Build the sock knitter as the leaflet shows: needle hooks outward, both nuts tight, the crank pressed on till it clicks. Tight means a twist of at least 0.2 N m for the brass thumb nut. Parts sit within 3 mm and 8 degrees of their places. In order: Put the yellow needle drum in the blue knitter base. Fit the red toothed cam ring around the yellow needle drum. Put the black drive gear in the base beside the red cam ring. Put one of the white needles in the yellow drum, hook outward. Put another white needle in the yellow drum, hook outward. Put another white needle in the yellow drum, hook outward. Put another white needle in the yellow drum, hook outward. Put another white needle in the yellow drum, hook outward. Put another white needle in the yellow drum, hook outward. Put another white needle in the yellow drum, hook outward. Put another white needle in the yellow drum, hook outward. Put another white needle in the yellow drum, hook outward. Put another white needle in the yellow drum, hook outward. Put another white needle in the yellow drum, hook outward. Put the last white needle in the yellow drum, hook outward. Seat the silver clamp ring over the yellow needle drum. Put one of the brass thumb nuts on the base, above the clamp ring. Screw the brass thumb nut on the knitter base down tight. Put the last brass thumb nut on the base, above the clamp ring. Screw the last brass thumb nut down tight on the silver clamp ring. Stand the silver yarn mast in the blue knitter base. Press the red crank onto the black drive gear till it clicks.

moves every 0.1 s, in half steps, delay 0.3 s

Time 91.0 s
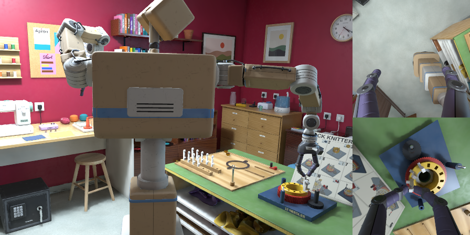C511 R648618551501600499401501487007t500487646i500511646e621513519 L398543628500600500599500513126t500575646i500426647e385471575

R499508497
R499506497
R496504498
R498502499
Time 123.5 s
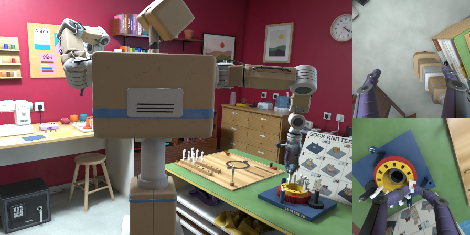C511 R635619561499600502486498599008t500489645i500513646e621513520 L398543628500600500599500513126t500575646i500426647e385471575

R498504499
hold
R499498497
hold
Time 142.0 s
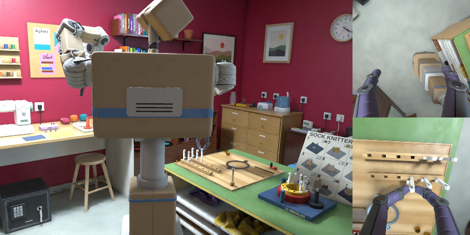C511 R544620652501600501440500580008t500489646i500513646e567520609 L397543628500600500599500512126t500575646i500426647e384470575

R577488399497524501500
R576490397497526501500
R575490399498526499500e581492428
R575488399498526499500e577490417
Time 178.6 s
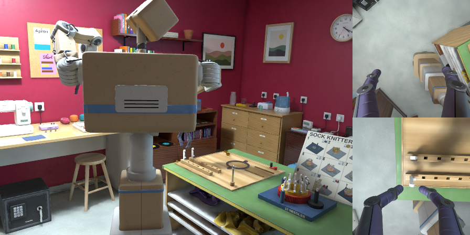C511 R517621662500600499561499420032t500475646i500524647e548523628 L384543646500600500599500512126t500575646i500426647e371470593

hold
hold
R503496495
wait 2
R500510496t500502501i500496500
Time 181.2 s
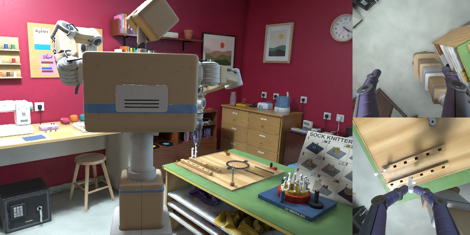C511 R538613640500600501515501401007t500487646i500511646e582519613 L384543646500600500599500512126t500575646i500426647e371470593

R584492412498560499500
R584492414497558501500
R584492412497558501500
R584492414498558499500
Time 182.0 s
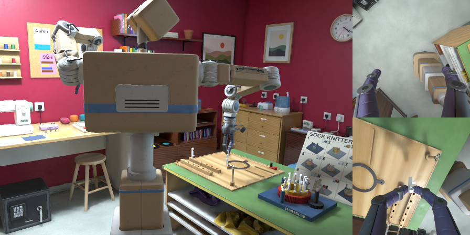C511 R574611605500600500436500423007t500487646i500511647e608515573 L384543646500600500599500513126t500575646i500426647e371470594

R584492412498558499500e480484389
R584492414500558500500
R584490412498558499500
R584490414498558499500
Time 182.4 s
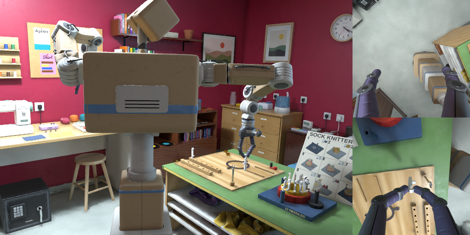C511 R594609584500600500407500464007t500487646i500511647e607510538 L384543646500600500599500513126t500575646i500426647e371471594

R583492415499558497500e472496442
R575496423501552498500
R562502435500544500500
R541516455499530497500
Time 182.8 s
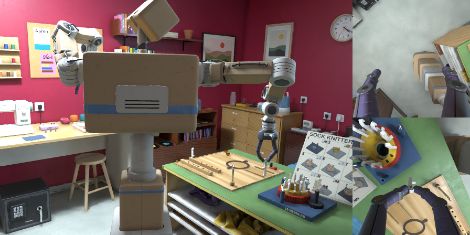C511 R613608565499600500400499508007t500487646i500511647e601506522 L384543646500600500599500512126t500575646i500426647e372471594

R519526478499516497500
R506516492
hold
hold
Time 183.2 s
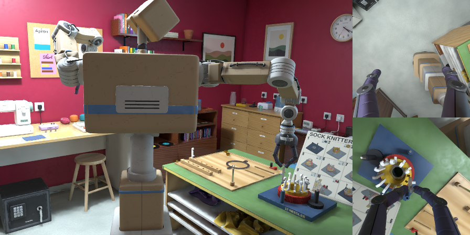C511 R625610553499600500407500536007t500487646i500511647e599508519 L384543646500600500599500512126t500575646i500426647e372471594

hold
hold
hold
R496498498
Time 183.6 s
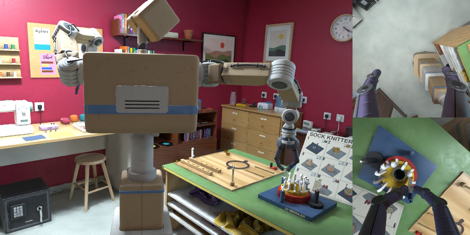C511 R626612553500600500407500537007t500487646i500511647e599509519 L384543646500600500599500512126t500575646i500426647e372471594

R496498500
hold
hold
hold
R498496499502502501500
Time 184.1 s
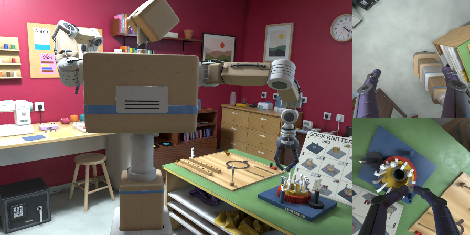C511 R625612553500600500407500536007t500487646i500511647e599509519 L384543646500600500599500512126t500575646i500426647e372471594

R497494501501502503500
R497494501501502503500
hold
hold
R499500497
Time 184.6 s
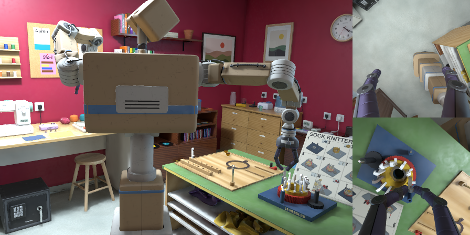C511 R625611554499600500407499538007t500487646i500511647e600509519 L384543646500600500599500512126t500575646i500426647e372471594

R499502497
R498502499
R499502497
R499504497
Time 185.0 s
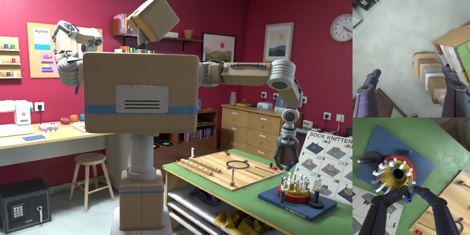C511 R625612554498600500407498538007t500487646i500511647e600509519 L384543646500600500599500512126t500575646i500426647e372471594

R498504499
R496506498
R497508496
R499508497
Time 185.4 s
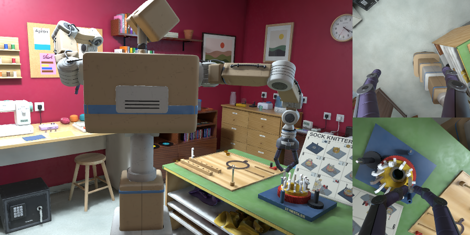C511 R625613554498600500407498538007t500487646i500511647e600510520 L384543646500600500599500512126t500575646i500426647e372471594

R498506499
R498508499
R499508497
R499508497
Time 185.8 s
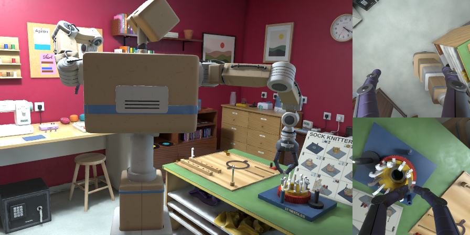C511 R625616554498600500407498538007t500487646i500511647e600511520 L384543646500600500599500512126t500575646i500426647e372471594

R499508497
R498506499
R496506498
R497508496
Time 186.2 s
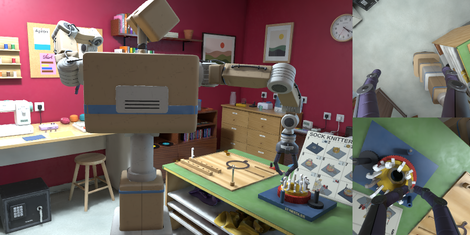C511 R625618554498600500407498538007t500487646i500511647e601513521 L384543646500600500599500512126t500575646i500426647e372471594

R499508497
R498504499
R498502499
hold
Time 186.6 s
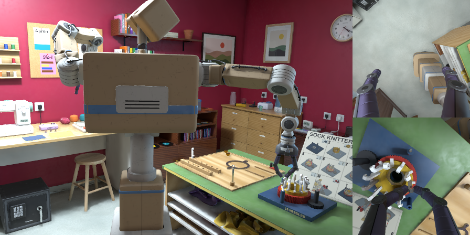C511 R625621554498600500407498538007t500487646i500511647e601514522 L384543646500600500599500512126t500575646i500426647e372471594

hold
Rt500508497i500488495
Rt500501499i500498499
Rt500498500i500502500
Rt500496500i500504500
Rt500492500i500509500
Rt500488500i500513500
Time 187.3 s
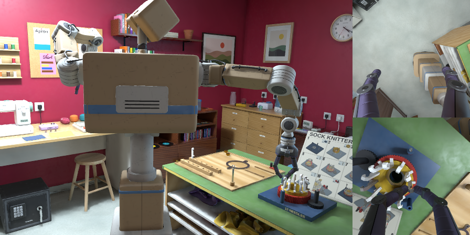C511 R625621554498600500407498538010t500486646i500512647e601514522 L384543646500600500599500512126t500575646i500426647e372471594

Rt500493500i500510500
Ri500505500
hold
hold
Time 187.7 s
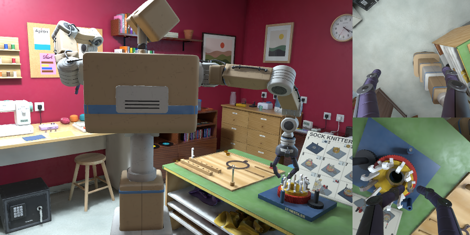C511 R625621554498600500407498538028t500476646i500521647e601514522 L384543646500600500599500512126t500575646i500426647e372471594

R497486496
R497458496
R489442510500492500500e494474488
R463448540500472500500
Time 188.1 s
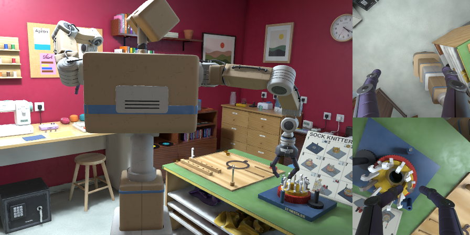C511 R625620554498600500407498538032t500475646i500524647e601514522 L384543646500600500599500512126t500575646i500426647e372471594

R439462571500454500500
R426484589502442501500
R422500593502438501500
R418504596500438500500e533514580
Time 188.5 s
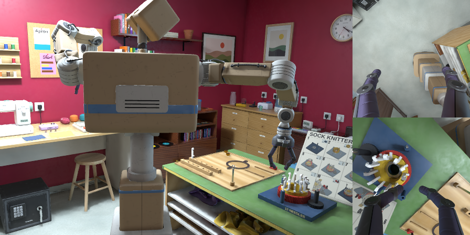C511 R618610563499600500402499519032t500475646i500524647e601508523 L384543646500600500599500513126t500575646i500426647e372471594

R416504597500436500500e530520594
R418502596503436499500e524518607
R418502596502438501500e514516620
R418502596502438501500e504516631
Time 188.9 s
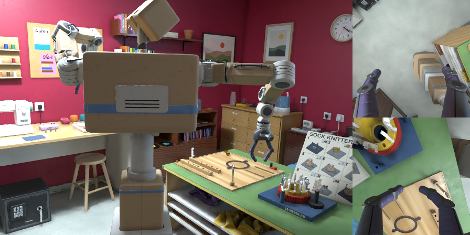C511 R601611584499600500404499472032t500475646i500524647e608511540 L384543646500600500599500513126t500575646i500426647e372471594

R418502598500436500500
R419504594500438500500
R419502594503438499500
R418502592503438499500e454508620
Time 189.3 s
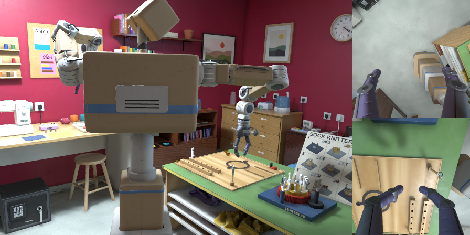C511 R585612603499600500424499435032t500475646i500524647e610513561 L384543646500600500599500513126t500575646i500426647e371471594

R416502597502436501500
R419502599502438501500
R418502596503438499500
R419502594503438499500
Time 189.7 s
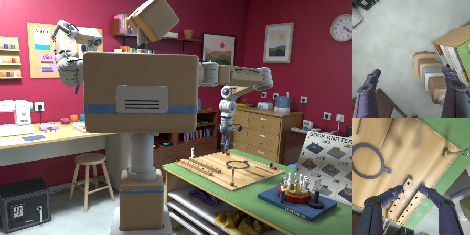C511 R566614627499600500469500405032t500475646i500524647e599517595 L384543646500600500599500512126t500575646i500426647e371471593

R417502595503436499500
R417502595503436499500
R422502593503440499500
R428506585501444498500
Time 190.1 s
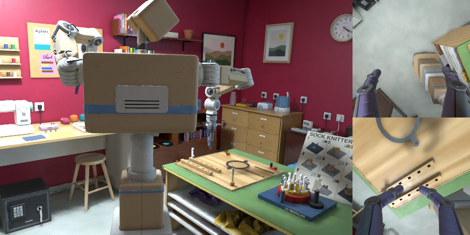C511 R550615647499600500510500401032t500475646i500524647e585518611 L384543646500600500599500512126t500575646i500426647e371471593

R443512568503454499500
R465522541503472499500
R485524517503486499500
R498514504
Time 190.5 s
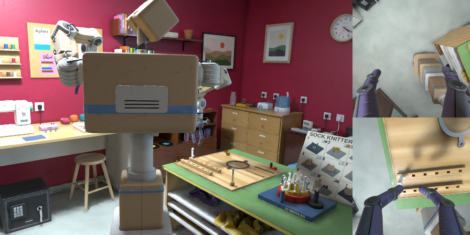C511 R532618668500600499555499417032t500475646i500524647e555520627 L384543646500600500599500512126t500575646i500426647e371471593

hold
R502498496
hold
hold
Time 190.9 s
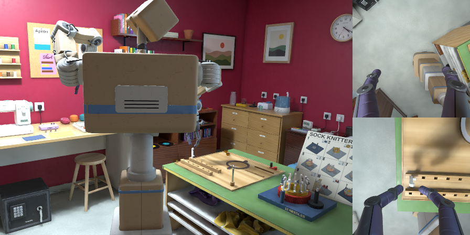C511 R530621671500600500561500421032t500475646i500524647e549523628 L384543646500600500599500512126t500575646i500426647e371470593

hold
hold
R503496493
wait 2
R501500494i500498500
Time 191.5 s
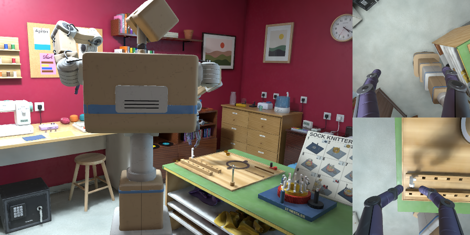C511 R530621671500600500561500420032t500475646i500524647e549523627 L384543646500600500599500512126t500575646i500426647e371471593

R501510494t500504500i500495500
R501520494i500495500
R500524496t500504500i500495500
R499522497t500504500i500495500
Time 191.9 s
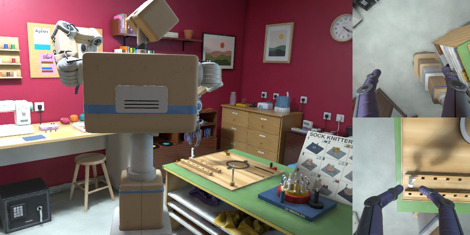C511 R531622671500600500560500420031t500475646i500523647e549524627 L384543646500600500599500512126t500575646i500426647e371471593

R500512496t500504500i500495500
Rt500504500i500495500
Rt500504501i500494500
Rt500504501i500494500
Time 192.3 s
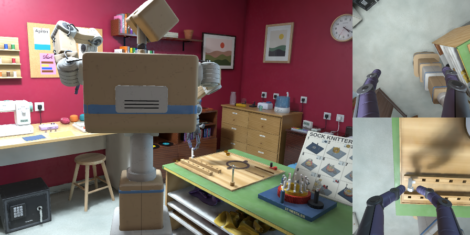C511 R531627671500600500561500420020t500481646i500517647e547527627 L384543646500600500599500512126t500575646i500426647e371471593

Rt500505500i500494500
R500490496t500502499i500498499
R500468496500502500500t500506497i500491496
R504444491500506500500t500511495i500484492
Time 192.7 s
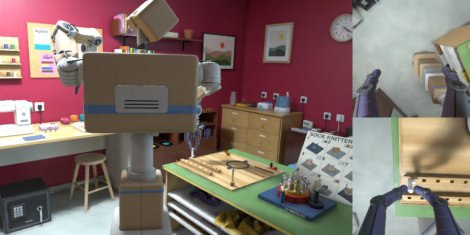C511 R531627671500600500561500420011t500485647i500512647e547527627 L384543646500600500599500512126t500575646i500426647e371471593

R528438465500524500500t500513494i500480490e563454493
R552444438499544502500
R571462417499562502500t500513495
R582484404497572501500
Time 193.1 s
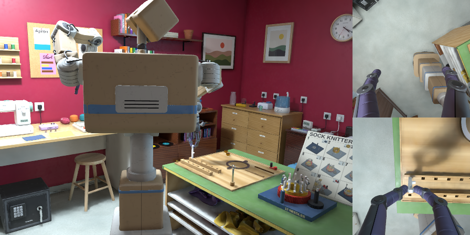C511 R531620670500600501557500418008t500486646i500511646e556520626 L384543646500600500599500512126t500575646i500426647e371470593

R586492399497578501500
R585492401497578501500
R586492399497578501500
R583492400497576501500
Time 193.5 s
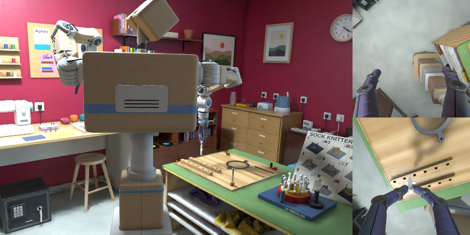C511 R547613652500600501513501401007t500487646i500511646e582518614 L384543646500600500599500512126t500575646i500426647e371470593

R580492403497576501500
R583492400497578501500
R582490404497574501500
R582490404497574501500
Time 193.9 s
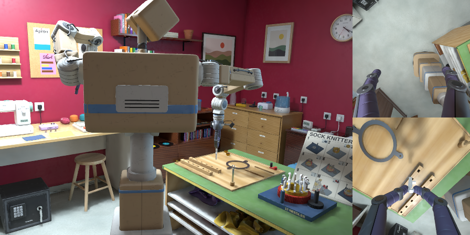C511 R566612630499600501455501411007t500487646i500511646e600517592 L384543646500600500599500513126t500575646i500426647e371470593

R582490402498576499500
R582492402498576499500e515486381 Le505504504
R579492405500576500500
R580492403499576502500
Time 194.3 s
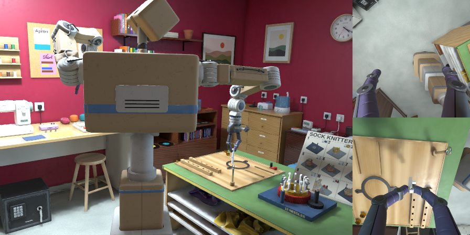C511 R584610609499600500413500450007t500487646i500511646e609513566 L384543646500600500599500513126t500575646i500426647e371471594

R583490400497576501500
R582490404498574499500e480488408
R582490404498576499500e476494420
R582492404498576499500e476496431
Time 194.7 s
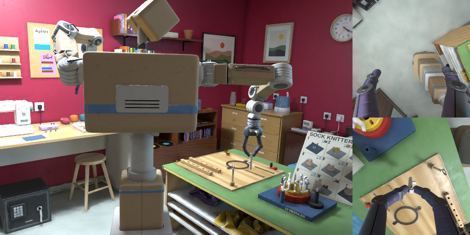C511 R603609588499600500400499506007t500487646i500511646e608510540 L384543646500600500599500513126t500575646i500426647e371471594

R575494412498568499500e480498453
R567500421498560499500e486502469
R543514447499540497500
R523524471499522497500
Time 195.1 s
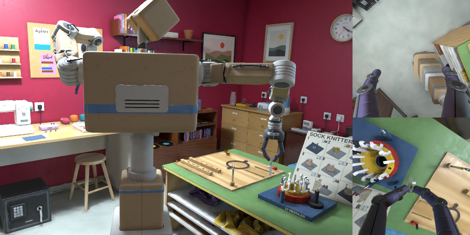C511 R621608568499600500420499559007t500487646i500511646e603509525 L384543646500600500599500512126t500575646i500426647e372471594

R507516490
R500504496
hold
hold
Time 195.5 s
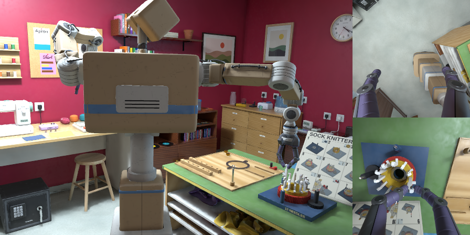C511 R629612558499600500438500579007t500487646i500511646e602511523 L384543646500600500599500512126t500575646i500426647e372471594

hold
hold
R497498501
R496496503
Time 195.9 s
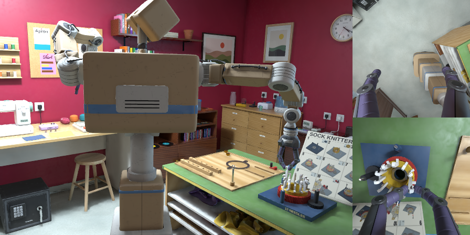C511 R629612558500600500438500578007t500487646i500511646e602511523 L384543646500600500599500513126t500575646i500426647e371471594

R495496502
hold
hold
hold
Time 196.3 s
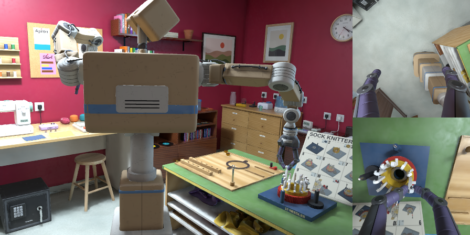C511 R629612558499600500438500578007t500487646i500511646e602511524 L384543646500600500599500512126t500575646i500426647e372471594

R499496497
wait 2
R498496499
hold
R498498499
R499502497
R499504497
R497504496
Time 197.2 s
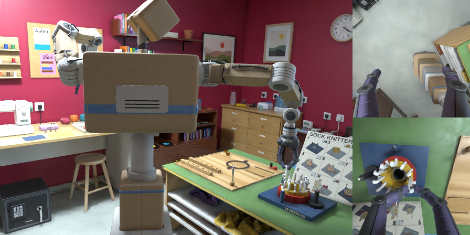C511 R629612559499600500438500578007t500487646i500511646e602511524 L384543646500600500599500512126t500575646i500426647e372471594

R496502498
R498504499
R498506499
R499508497
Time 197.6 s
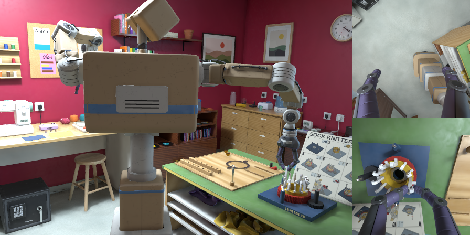C511 R629613558499600500438500578007t500487646i500511646e602512524 L384543646500600500599500512126t500575646i500426647e372471594

R499508497
R499506497
R497508496501502498500
R496508498
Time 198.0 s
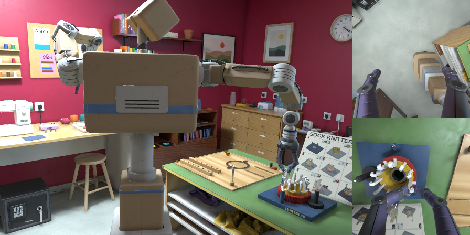C511 R629616559499600500438500578007t500487646i500511646e603513525 L384543646500600500599500512126t500575646i500426647e372471594

R498506499
R498508499
R498508499
R499508497
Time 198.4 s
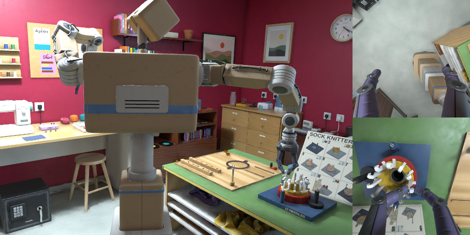C511 R629618559500600500438500579007t500487646i500511646e603514525 L384543646500600500599500512126t500575646i500426647e371471594

R499508497
R498506499
R497502496
R497500496
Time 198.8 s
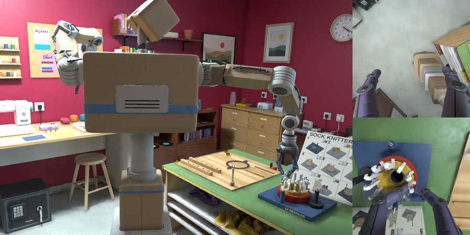C511 R629620559500600500438500579007t500487646i500511646e603515526 L384543646500600500599500512126t500575646i500426647e372471594

hold
hold
Rt500509496i500487495
Rt500503499i500496499
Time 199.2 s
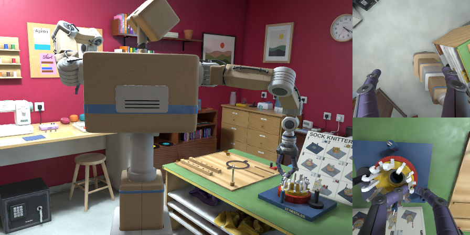C511 R629621559500600500438500579007t500487646i500511646e603516526 L384543646500600500599500513126t500575646i500426647e371471594

Rt500499500i500501500
Rt500496500i500503500
Rt500494500i500506500
Rt500493500i500508500
Rt500496500i500506500
Rt500499500i500503500
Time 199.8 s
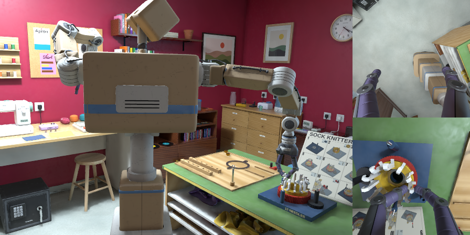C511 R629621558500600500438500579014t500483646i500514647e603516526 L384543646500600500599500512126t500575646i500426647e372471594

hold
hold
R499494497
R499480497
R499468497
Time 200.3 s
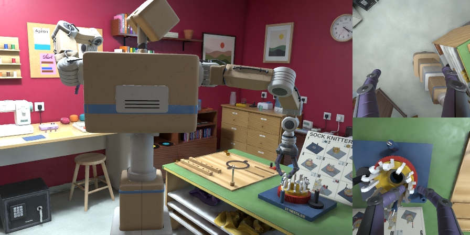C511 R629621559500600500438500579023t500480646i500519647e603516526 L384543646500600500599500512126t500575646i500426647e372471594

R497466496
R496472498
R498484499
Re500506500
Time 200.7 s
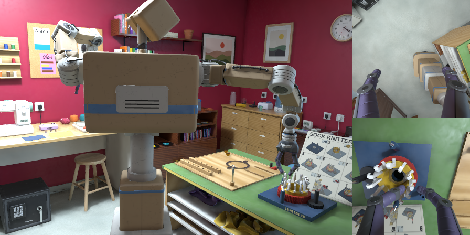C511 R629616558500600500438500579023t500480646i500519647e602513524 L384543646500600500599500512126t500575646i500426647e371471594

hold
hold
R496476509500498500500t500493500i500507500
R491460527502496501500t500481500i500519500
